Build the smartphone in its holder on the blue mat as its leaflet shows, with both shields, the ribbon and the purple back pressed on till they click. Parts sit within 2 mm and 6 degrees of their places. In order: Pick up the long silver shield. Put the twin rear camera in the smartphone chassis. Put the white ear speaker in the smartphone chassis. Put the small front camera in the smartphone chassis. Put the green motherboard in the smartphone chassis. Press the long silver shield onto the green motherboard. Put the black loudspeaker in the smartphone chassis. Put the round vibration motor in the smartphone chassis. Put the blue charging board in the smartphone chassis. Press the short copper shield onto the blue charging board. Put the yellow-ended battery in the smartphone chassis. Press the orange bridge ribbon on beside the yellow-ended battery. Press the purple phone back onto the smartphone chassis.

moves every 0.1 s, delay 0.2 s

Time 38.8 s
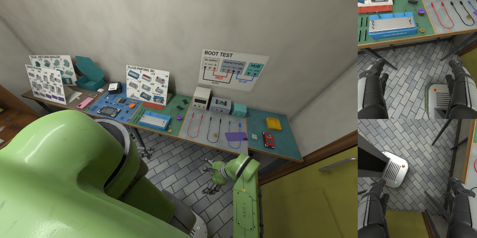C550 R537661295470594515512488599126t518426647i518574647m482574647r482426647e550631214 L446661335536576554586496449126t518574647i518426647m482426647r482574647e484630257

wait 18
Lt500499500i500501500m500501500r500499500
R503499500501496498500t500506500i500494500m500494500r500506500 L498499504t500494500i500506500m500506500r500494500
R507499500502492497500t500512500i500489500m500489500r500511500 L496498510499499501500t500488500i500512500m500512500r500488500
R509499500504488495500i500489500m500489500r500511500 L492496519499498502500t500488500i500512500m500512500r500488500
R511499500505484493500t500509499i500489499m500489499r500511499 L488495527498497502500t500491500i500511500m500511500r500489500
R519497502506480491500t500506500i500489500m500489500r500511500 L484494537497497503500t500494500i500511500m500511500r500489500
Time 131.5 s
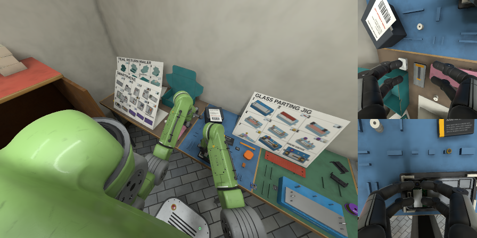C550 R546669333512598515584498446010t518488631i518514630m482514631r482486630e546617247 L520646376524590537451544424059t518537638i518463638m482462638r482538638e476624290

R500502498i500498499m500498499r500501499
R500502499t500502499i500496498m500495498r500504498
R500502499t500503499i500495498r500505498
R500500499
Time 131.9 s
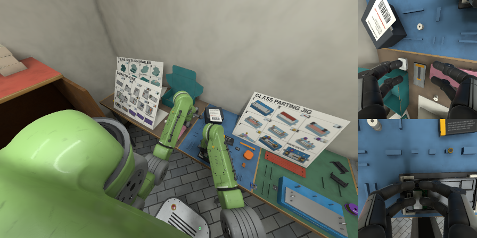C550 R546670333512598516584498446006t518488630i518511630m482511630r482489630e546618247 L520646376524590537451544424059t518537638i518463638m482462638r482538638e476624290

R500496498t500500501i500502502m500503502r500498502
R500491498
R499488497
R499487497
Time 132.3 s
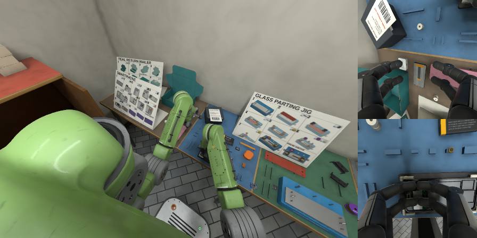C550 R546670333512598515584498446000t518491629i518507629m482507629r482492629e546618247 L520646376524590537451543424059t518537638i518463638m482462638r482538638e476624290

R499492497
hold
hold
hold
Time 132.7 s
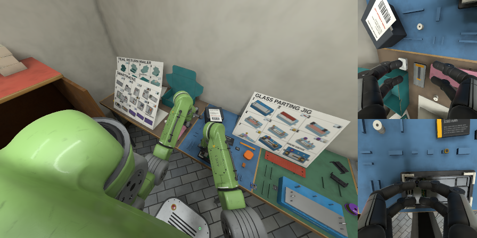C550 R545666332512598516584499446004t518490630i518510631m482511631r482490630e546616246 L520646376524590537451544424059t518537638i518463638m482462638r482538638e477624290

R503497500500504500500t500494500i500506500m500505500r500494500
R507494500499510499500t500492500i500508500m500507500r500492500
R513490501498517498500m500507500
R517489502498522497500
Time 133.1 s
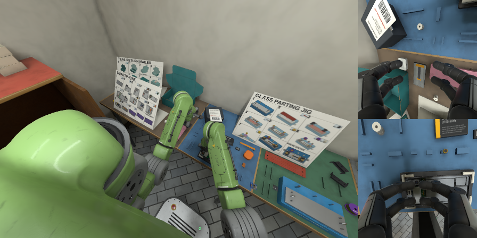C550 R546666332512598515582498443009t518487630i518512631m482512631r482487630e546616247 L520646376524590537451543424059t518537638i518463638m482462638r482538638e476624290

R523490503498526496500
R529492503498529494500
R535493504498530493500
R538496504499530493500
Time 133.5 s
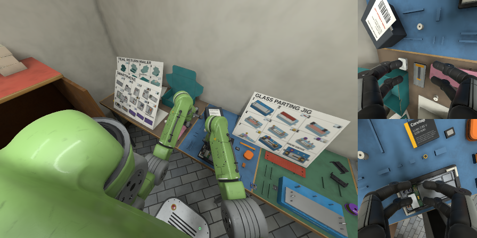C550 R556662334522597505555492417020t518482630i518518631m482518631r482482630e547612254 L520646376524590537452544424059t518537638i518463638m482462638r482538638e477624290

R539498504500529492500
R539499504501529490500
R539500504502528489500
R538501504503528489500
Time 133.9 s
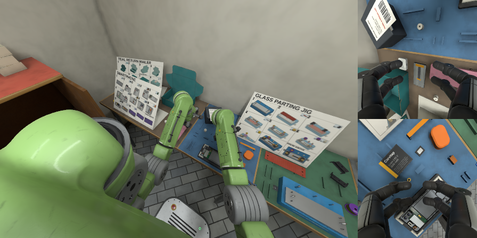C550 R570661335531595494520488403020t518482630i518518631m482518631r482482630e549610261 L520646376524590537452544424059t518537638i518463638m482462638r482538638e476624290

R535502503504528488500
R531504503504527488500
R524505502504523489500
R519505502503518491500
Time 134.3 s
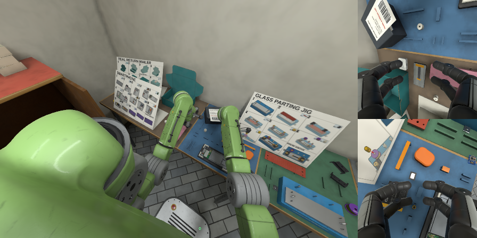C550 R585661337541590483478491403020t518482630i518518631m482518631r482482630e553608269 L520646376524590537452544424059t518537638i518463638m482462638r482538638e476624290

R513504501503511493500
R509503500502506495500
R504502499501503498500
hold
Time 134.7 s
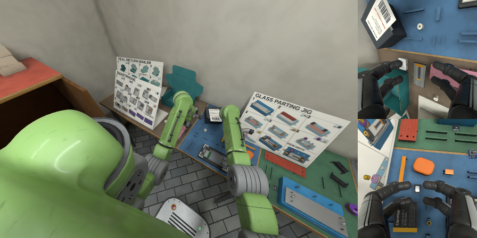C550 R593664338547585476455499411020t518482630i518518631m482518631r482482630e556608276 L520646376524590537451543424059t518537638i518463638m482462638r482538638e476624290

hold
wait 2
R503505496
R506511494
R507514493
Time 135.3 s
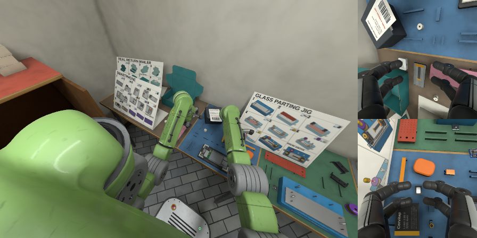C550 R593664338547585475454500411020t518482630i518518631m482518631r482482630e556608276 L520646376524590537451543424059t518537638i518463638m482462638r482538638e476624290

R507513494
R506511494
R505508495
R503504497
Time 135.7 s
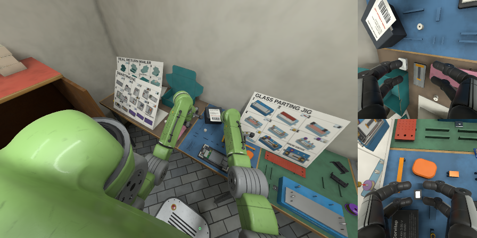C550 R596669336547585475454499411020t518482630i518518631m482518631r482482630e557611275 L520646376524590537451543424059t518537638i518463638m482462638r482538638e476624290

hold
hold
Rt500503500i500497500m500497500r500503500
Rt500506500i500495500m500495500r500505500
Ri500495500m500495500
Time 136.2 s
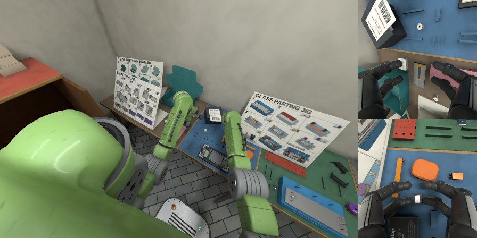C550 R597671335547585475454500411020t518482630i518518631m482518631r482482630e557612274 L520646376524590537451544424059t518537638i518463638m482462638r482538638e476624290

Rt500501500i500498500m500498500r500502500
Rt500500499i500497498m500497498r500503498
Rt500501499i500496498m500495497r500505498
Ri500496498
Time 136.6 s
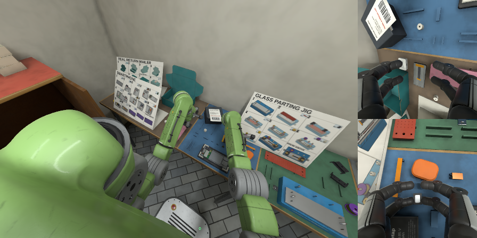C550 R597671335547585476454500411011t518487630i518513631m482515631r482485631e557612274 L520646376524590537451544424059t518537638i518463638m482462638r482538638e476624290

Rt500502499m500494497r500506497
Ri500498499
hold
hold
R500496498
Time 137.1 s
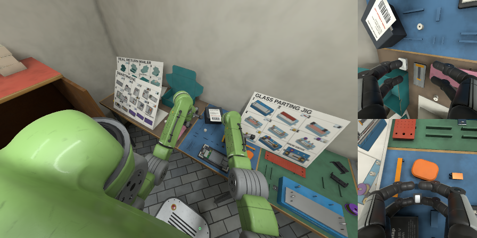C550 R597671335547585476454500411004t518489629i518509628m482515631r482485631e557612274 L520646376524590537451544424059t518537638i518463638m482462638r482538638e476624290

R500493498
R500489499
R500487499500501500500
R500486499
R500488498
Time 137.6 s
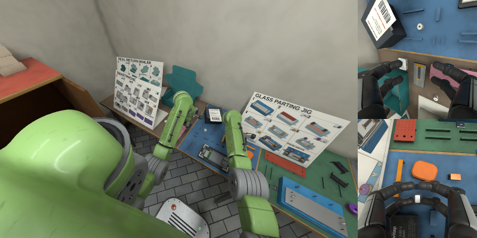C550 R597668335547585476454500411004t518489629i518509628m482515631r482485631e557611274 L520646376524590537451543424059t518537638i518463638m482462638r482538638e476624290

R500492498
hold
hold
hold
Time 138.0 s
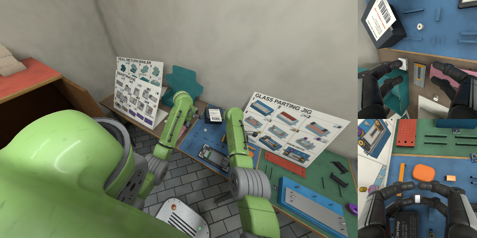C550 R597665335546585475454500411004t518489629i518509628m482515631r482485631e557609274 L520646376524590537451543424059t518537638i518463638m482462638r482538638e476624290

R500499499
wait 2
R495497494501500499500
R488494489501501498500
R479493483501502498500
R471493477501504498500
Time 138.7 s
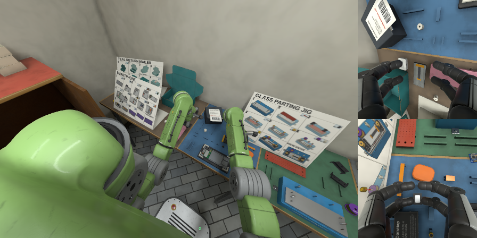C550 R596664334547585476453500412004t518489629i518509628m482515631r482485631e557610273 L520646376524590537451543424059t518537638i518463638m482462638r482538638e476624290

R464497472501504497500
R462501470501505496500
R467507473500505497500
R474510479500504498500
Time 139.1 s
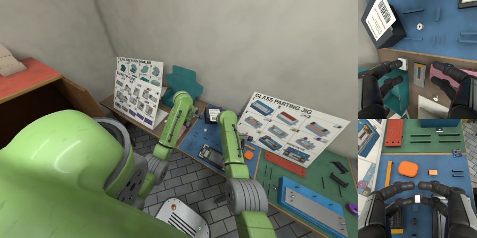C550 R585662326549584476450504413004t518489629i518509628m482515631r482485631e551612264 L520646376524590536451543424059t518537638i518463638m482462638r482538638e476624290

R484512487
R492512493499501499500
R497507497
hold
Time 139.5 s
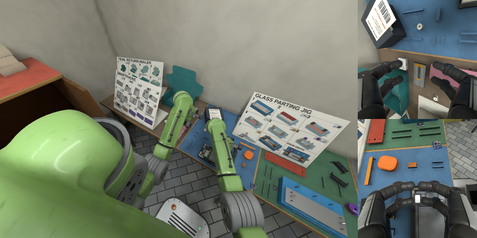C550 R575665318551582475446507416004t518489629i518509628m482515631r482485631e547615257 L520646376524590537452544424059t518537638i518463638m482462638r482538638e477624290

hold
hold
hold
R500500499 L496499501
R499501499 L490499505
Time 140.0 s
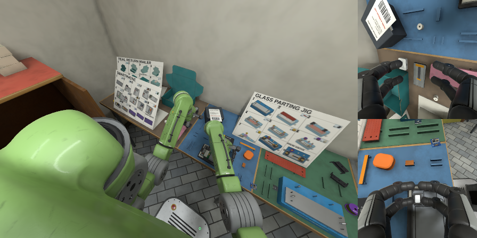C550 R574667317551582474446507416004t518489629i518509628m482515631r482485631e547616257 L520646376524590537451544424059t518537638i518463638m482462638r482538638e476624290

R499502499 L482499509
R500502499 L476499512
L470500516
R500500498 L467500517
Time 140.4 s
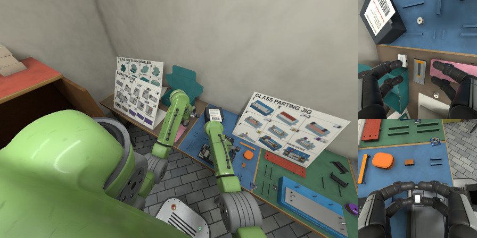C550 R573668317551582474446507416004t518489629i518509628m482515631r482485631e547616257 L515646379524590536451543424059t518537638i518463638m482462638r482538638e475624291

R499500498 L470499516
R498500498 L477499512
L485499507
R499500498 L492499503
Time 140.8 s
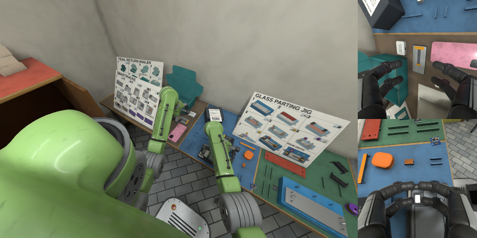C550 R573668317551582474446507416004t518489629i518509628m482515631r482485631e547616257 L502646386524590536451543424059t518537638i518463638m482462638r482538638e472623295

L496499501
hold
Rt500498501i500502501m500496498r500504498
Rt500496502i500506502m500500499r500500499
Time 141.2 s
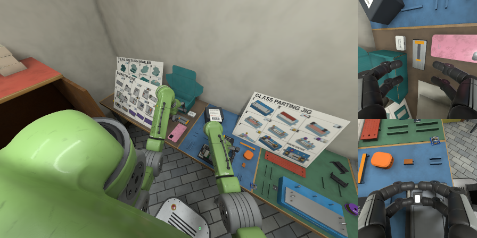C550 R573668317551582474446507416004t518489629i518509628m482514631r482485631e547616257 L499646388524590536451543424059t518537638i518463638m482462638r482538638e472623296

Rt500494502i500508502m500503500r500498500
R500499499i500507502r500497500
hold
hold
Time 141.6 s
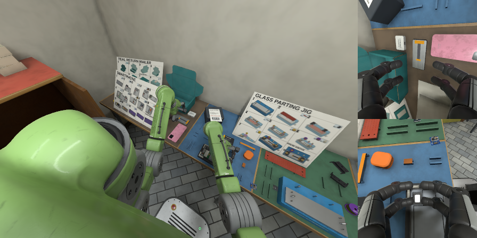C550 R573668317551582474446507416014t518484630i518514630m482515630r482484630e547616256 L500646388524590537451543424059t518537638i518463638m482462638r482538638e472623296

hold
R500499499
R498495500
R496491501
R494488502
R493489502
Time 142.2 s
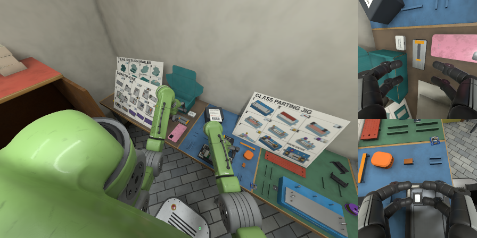C550 R573668317551582474446507416018t518483631i518517631m482517631r482482631e546616257 L500646388524590537451543424059t518537638i518463638m482462638r482538638e472623296

R495493501
hold
hold
hold
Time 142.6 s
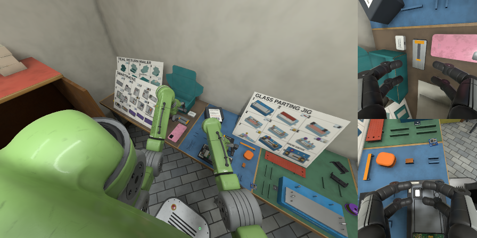C550 R570664319551582474446507416018t518483631i518517631m482517631r482482631e546613258 L500646388524590537452544424059t518537638i518463638m482462638r482538638e472623296

hold
R501499501500496502500t500502500i500499500m500499500r500502500
R501498503500491504500t500504499i500496499m500496499r500504499
R501497504499486506500t500503500i500498500m500498500r500502500
R501497505499481507500i500499499m500499499r500501499
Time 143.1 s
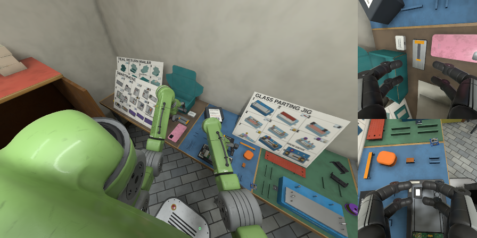C550 R570664319551583475449506414017t518483631i518517631m482517631r482483631e546613258 L500646388524590537452543424059t518537638i518463638m482462638r482538638e472623296

R501497507499477507500t500502499i500496498m500496498r500504498e502504487
R501497508500474507500t500499500i500499500m500499500r500501500e503504486
R501497510500473506500t500501499i500496499m500496499r500504499
R502497512500472505500t500500501i500501502m500500502r500500502
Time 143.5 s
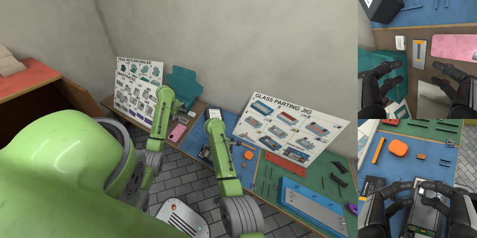C550 R571663323548587488475500403011t518487630i518513629m482514629r482486629e547615254 L500647388524590537451543424059t518537638i518463638m482462638r482538638e472623296

R502497515500472504500t500502500i500498500m500498500r500502500
R502498516500472503500t500500501i500501501m500501501r500499501
R502499516501472502500
R502501515502472501500
